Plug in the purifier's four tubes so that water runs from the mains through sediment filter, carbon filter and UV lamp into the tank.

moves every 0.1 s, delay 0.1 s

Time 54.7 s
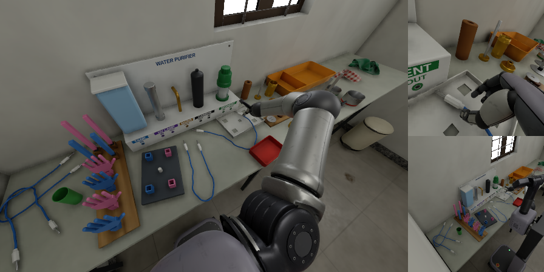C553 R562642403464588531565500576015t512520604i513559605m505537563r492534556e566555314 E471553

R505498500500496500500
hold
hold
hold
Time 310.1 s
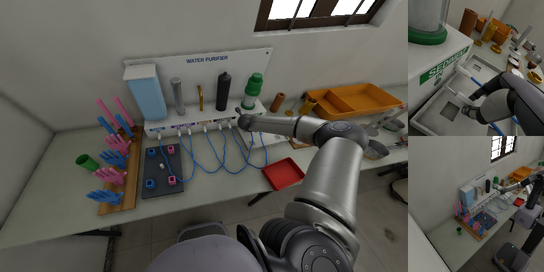C553 R563643373493592538598500520004t513527605i513549606m506538553r492535547e581566299 E489553

R501498505
R499499506498498499500
hold
hold
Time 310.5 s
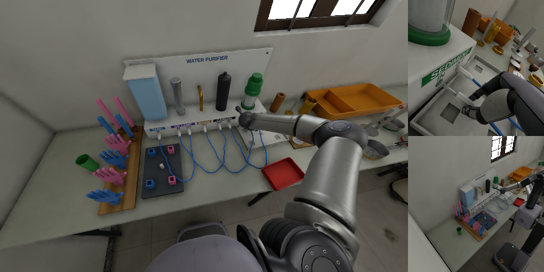C553 R563643374492594534597500522004t513527605i513549606m506538553r492535547e580566299 E489553

hold
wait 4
R499499500500499500500
hold
R498499502
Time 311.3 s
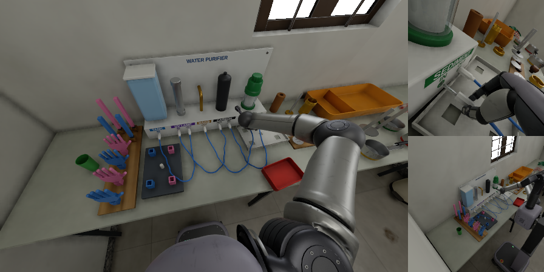C553 R563643375492594534597500523004t513527605i513549606m506538553r492535547e579566300 E489553

R498499503
R498499504
R498499504
R498499504
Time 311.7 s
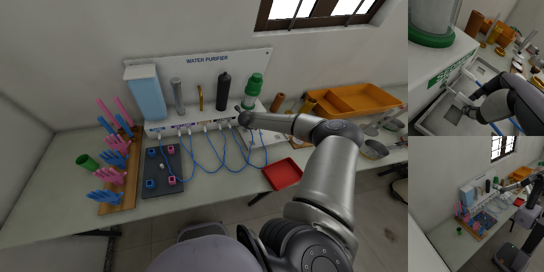C553 R562643376492594534597500524004t513527605i513549606m506538553r492535547e579566300 E489553

hold
hold
hold
hold
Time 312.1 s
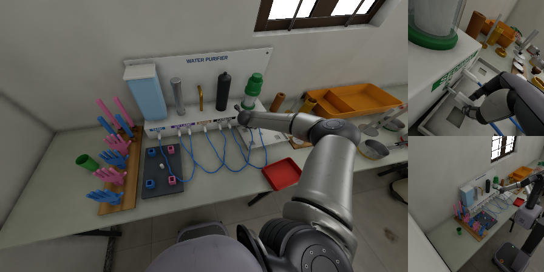C553 R562643377492594534597500524004t513527605i513549606m506538553r492535547e578566301 E489553

R499499502
R498499504t501510497i502490496r500501500
R498502505502501501500t501509497
R498505504505501501500i502491497
R498507504507502502500m500500501
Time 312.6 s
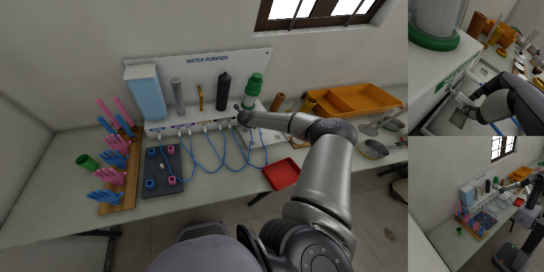C553 R562644378492594535597500523004t513526605i513549606m506538553r492536547e577566302 E489553

R497509504508502502500t501511497i501490497
R497511505508502502500t502512497i501488496
R497511505508502502500t503513496i502487495m500500499
R498507503t502510497i501491497
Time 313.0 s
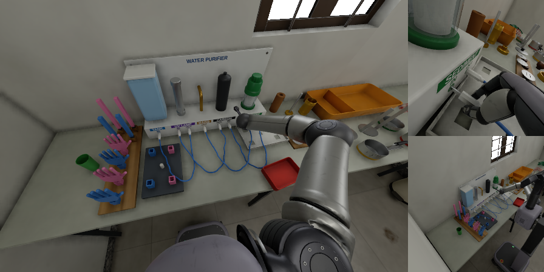C553 R561647380491590543598500521000t513530604i514545605m506538554r492536547e576568302 E489553

Rt501504499i500498500
R499497498t500501500i500498500m500500501r500500501
R499495498
Rt500503499i501495498r500499501
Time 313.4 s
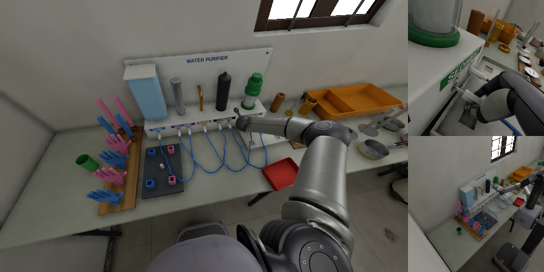C553 R561648380490588546598500520000t513532603i514543605m506538553r492536547e576569302 E489553

Rm500500501
hold
hold
Rt501509497i502491496m500499501r500500501
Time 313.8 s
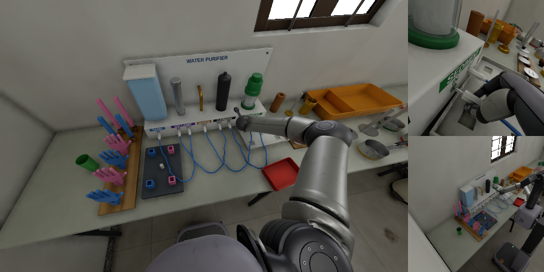C553 R561647380490588546598500520000t513532603i514542604m506538554r492535548e576569302 E489553

Rt502518493i503483491
R499498502t503522490i504479488m500500499
R498498505t504526486i505475484r500501499
R497497508t505530483i506472480
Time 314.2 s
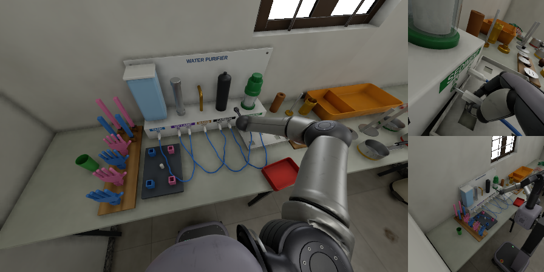C553 R561647380490588546598500520000t512533603i515541604m506537554r492535548e576569302 E489553

R496498510t507533479i508469476
R496498512t509536475i509466471
R496498513t510539470i510464466
R495498512t511540467i510463463
